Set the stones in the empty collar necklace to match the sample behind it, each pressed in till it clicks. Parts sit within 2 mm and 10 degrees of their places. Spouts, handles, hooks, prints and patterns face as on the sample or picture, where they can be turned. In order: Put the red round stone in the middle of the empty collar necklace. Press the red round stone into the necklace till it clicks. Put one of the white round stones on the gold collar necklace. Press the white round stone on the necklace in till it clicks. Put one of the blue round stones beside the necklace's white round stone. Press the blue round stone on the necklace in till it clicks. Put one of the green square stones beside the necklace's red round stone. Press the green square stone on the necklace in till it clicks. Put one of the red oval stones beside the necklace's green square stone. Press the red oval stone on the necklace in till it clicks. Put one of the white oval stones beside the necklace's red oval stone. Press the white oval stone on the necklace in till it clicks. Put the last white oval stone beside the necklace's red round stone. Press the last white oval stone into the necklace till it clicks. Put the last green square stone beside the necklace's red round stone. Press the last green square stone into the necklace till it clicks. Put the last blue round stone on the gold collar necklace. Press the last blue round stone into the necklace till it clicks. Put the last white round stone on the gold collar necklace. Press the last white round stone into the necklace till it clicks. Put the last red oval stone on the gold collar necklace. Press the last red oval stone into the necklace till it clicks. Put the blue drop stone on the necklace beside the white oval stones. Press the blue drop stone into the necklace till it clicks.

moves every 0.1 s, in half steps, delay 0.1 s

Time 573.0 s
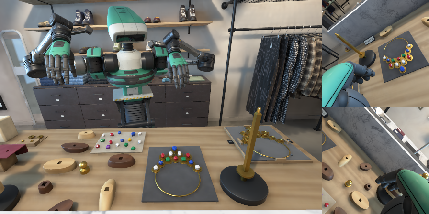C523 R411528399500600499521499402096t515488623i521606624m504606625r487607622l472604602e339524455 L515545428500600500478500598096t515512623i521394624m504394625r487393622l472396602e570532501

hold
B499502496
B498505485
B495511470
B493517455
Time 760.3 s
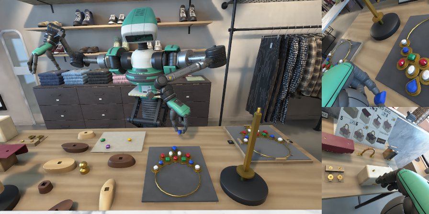C523 R345529462500600500438500421096t515488623i521606624m504606625r487607622l472604602e345525552 L520590398500600500416500554007t515468625i515436626m507456567r490459560l479459554e569520455

L597500504500494500500i501507498r500500499
L599502507500494500500t501492498i501508498m499500499l500500499
L599500511500494500500i501509498m500500498r500499498
L602500515t501493498i501507498l500500498
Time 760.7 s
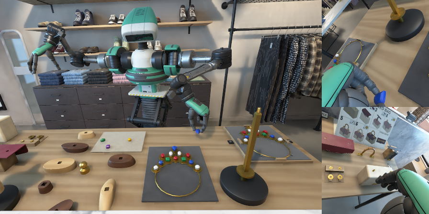C523 R345529462500600500438500421096t515488623i521606624m504606625r487607622l472604602e345525553 L540590398500600500414500551006t515468624i515436626m507456567r490459560l479459554e581524467

L602500519498494500500i501508498
L602500523t501492498
L605500527500494498500r500500499e529538582
L605500531500494498500m499499499
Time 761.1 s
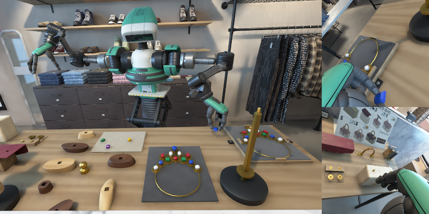C523 R345529462500600500438500421096t515488623i521606624m504606625r487607622l472604602e345525553 L561590402499600500412500548007t515468624i515437626m507456565r490458558l478459552e590530482

L605500533500494500500
L608500537500496500500
L610500541500496500500
L606504541500494498500
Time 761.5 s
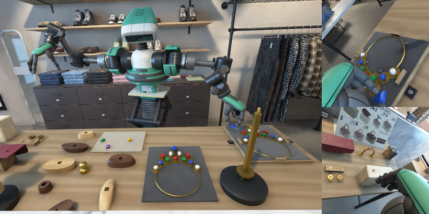C523 R345529462500600500438500421096t515488623i521606624m504606625r487607622l472604602e345525552 L583590409499600500411499545007t515468624i515436626m506455564r490458558l478459552e595537499

L598510540e499524562
L579518535500496498500e496524551
L559522527e497514538
L533520515498498500500e498506522
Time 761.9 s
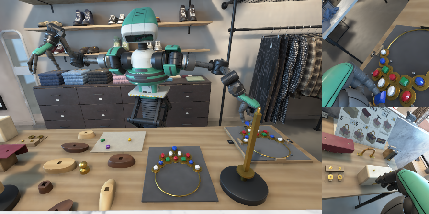C523 R346529462500600500438500421096t515488623i521606624m504606625r487607622l472604602e345525552 L603592417500600501409500542007t515468624i515436626m506455564r490458558l478459552e595542512

L515516507t500495499i501506499m500501501
L504504502i501505499m500501502r500500501l500500501
Lr500500502l501500502
L500500500m500500502
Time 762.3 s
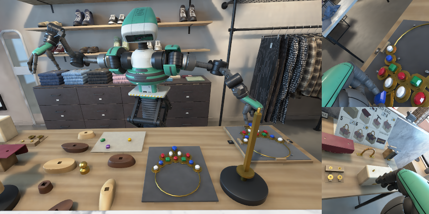C523 R345529462500600500438500421096t515488623i521606624m504606625r487607622l472604602e345525552 L607595419500600500409500542007t515468625i515436626m506456565r490458558l478459552e595543515

hold
hold
hold
L498502500
L496506500
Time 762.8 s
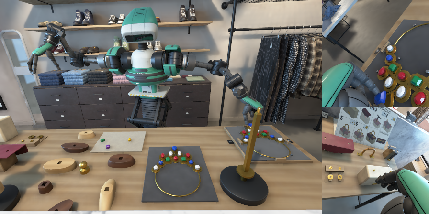C523 R345529462500600500438500421096t515488623i521606624m504606625r487607622l472604602e345525552 L608595419500600500409500541007t515468625i515436626m506456567r490458560l479459554e595543515

L496510500
L496510500
L498510500
L500510500
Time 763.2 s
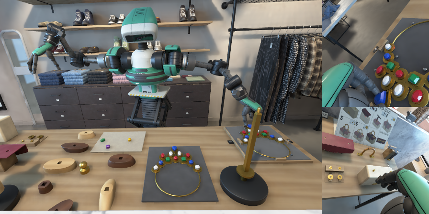C523 R345529462500600500438500421096t515488623i521606624m504606625r487607622l472604602e345525552 L607597419500600500409500542007t515468625i515436626m506456567r490458560l479459554e595543515

L500508500
L500506500t500496499i500504499m500500501r500501501
Lt500499500i500501500r500501500
Lt500501500i500499500m500500499r500500499
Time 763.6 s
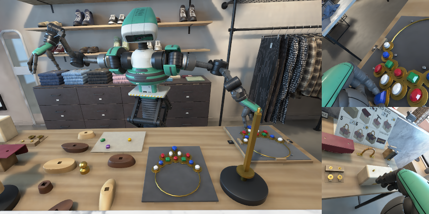C523 R345529462500600500438500421096t515488623i521606624m504606625r487607622l472604602e345525552 L607599419500600500409500542007t515468625i515436626m506456567r490458560l479459554e595543515

Lt500501500i500499500m500500499r500499499
Lt500502500i500498500
Lt500503500i500497500
Lt500504500i500496500
Li500498500m500500502r500501501l500500501
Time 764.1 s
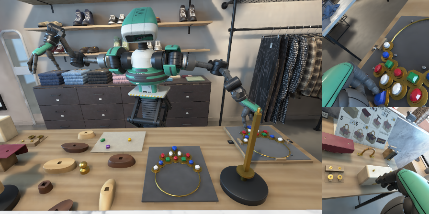C523 R345529462500600500438500421096t515488623i521606624m504606625r487607622l472604602e345525552 L607599419500600500409500542011t515471625i515434626m506456567r490458559l479459554e595543515

Lr500502503l500501502
Li499501499m500500502r500501504
Lm500500502r500501505
Li500502500m500500502r500500502l500500502
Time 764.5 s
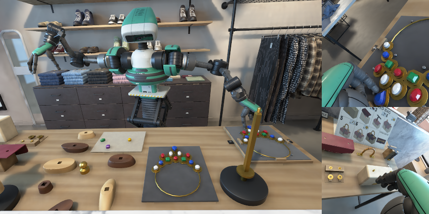C523 R345529462500600500438500421096t515488623i521606624m504606625r487607622l472604602e345525552 L607599419500600500409500542015t515473625i515432626m506456568r490459562l479460556e595543515

Li500501500m500500502r500500502
Lm500500502r500500501
Lm500500502l500500502
Lm500500502r500500501
L500492500m500500502
L500484500t500496500i500503500m500500503l501501501
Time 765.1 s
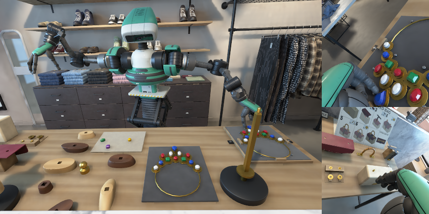C523 R345529462500600500438500421096t515488623i521606624m504606625r487607622l472604602e345525552 L607599419500600500409500542014t515474625i515433626m506457572r490460566l478460559e595543515

L502480498t501494500i501509500
L502484498t500494500i500506500
Lt500494500i500506500
Lt500494500i501504500
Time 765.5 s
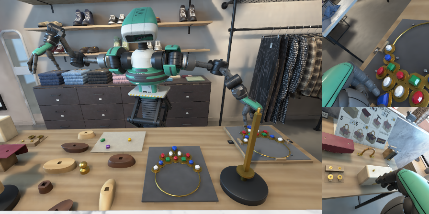C523 R345529462500600500438500421096t515488623i521606624m504606625r487607622l472604602e345525552 L607596419500600500409500542006t515469625i516439626m506457574r490460566l479461560e595542515

Lt500495498i501506498m500500499
Lt500498500i500503500m499500500
L500508500t500499500
L500516500
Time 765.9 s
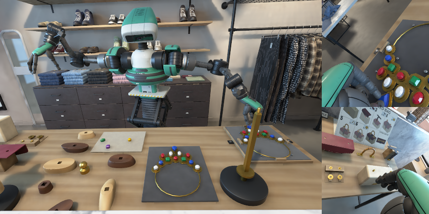C523 R345529462500600500438500421096t515488623i521606624m504606625r487607622l472604602e345525552 L607596419500600500409500542000t515463624i516444625m506457574r490460566l479461560e595542515

L502520502500498500500
L502522504500496500500m501500500
L505528506i500499500
L505534508502498502500
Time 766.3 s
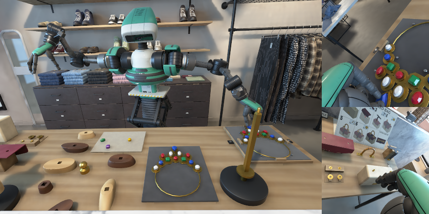C523 R345529462500600499438500421096t515488623i521606624m504606625r487607622l472604602e345525552 L607597419501600499409501541000t515463625i516444626m506457574r490460566l479461560e595542514

L507534505
L508534503
L506534501
L504534504
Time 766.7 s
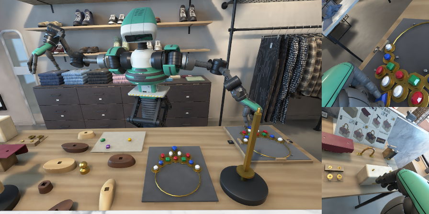C523 R345529462500600499438500421096t515488623i521606624m504606625r487607622l472604602e345525553 L607598419501600498408501540000t515464625i516443625m507457574r490460566l479461560e595542514

L503534506
Le498510502
hold
L505534506t501499500
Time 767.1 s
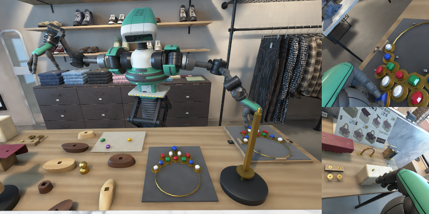C523 R345529462500600499438500421096t515488623i521606624m504606625r487607622l472604602e345525552 L607598419501600498408501540000t515463624i516443625m507457574r490460566l479461560e595542514

L507534505
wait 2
L505524506
L505512506
L504488504
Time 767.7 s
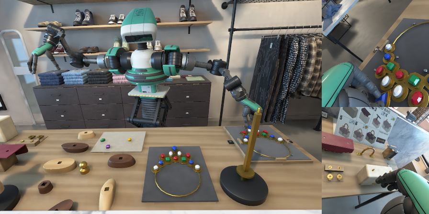C523 R345529462500600499438500421096t515488623i521606624m504606625r487607622l472604602e345525552 L607598419501600498408501540000t515463624i516443626m507457574r490460566l479461560e595543514

L504458504t500502500i499497500
L500424500t500508499i499491499
L494406499t499514500i499486500e501496494
Re500496504 L483414491t499518500i499483500e502496482
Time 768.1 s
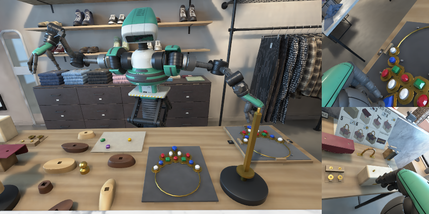C523 R346528461500600500438500421096t515488623i521606624m504606625r487607622l472604602e345525552 L608590419500600500408500540001t516465624i516440625m507457574r490460566l479461560e595542515

L475432486t500519500i500482500e502494474
L470456481t500516500i500486500e501490468
L470478483502498500500t500510500
L475492486
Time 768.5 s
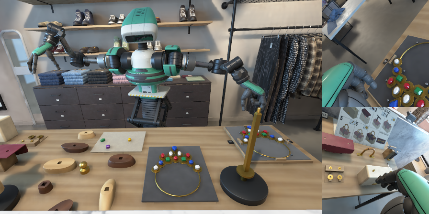C523 R345529462500600500438500421096t515488623i521606624m504606625r487607622l472604602e345525552 L603576417500600500408500540033t515486624i515420625m507457574r490460566l479461560e595541511

L483498491
hold
hold
hold
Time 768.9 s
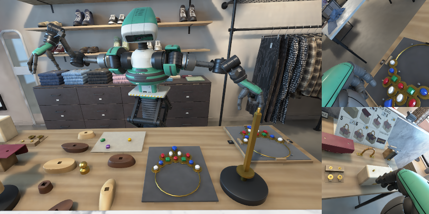C523 R345529462500600500438500421096t515488623i521606624m504606625r487607622l472604602e345524553 L599575415500600500408500539039t515491624i515416626m507457574r490460566l479461560e595540507

hold
L500500500
hold
hold
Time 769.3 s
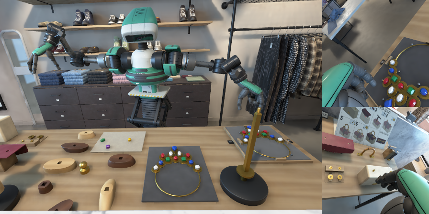C523 R345528462500600500438500421096t515488623i521606624m504606625r487607622l472604602e345524553 L600575415500600500408500539039t515491624i515416626m507457574r490460566l479461560e595540507

hold
hold
hold
hold
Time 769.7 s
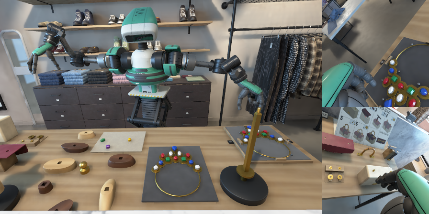C523 R345529462500600500438500421096t515488623i521606624m504606625r487607622l472604602e345524553 L599575415500600500408500539039t515491624i515416626m507457574r490460566l479461560e595540507

done
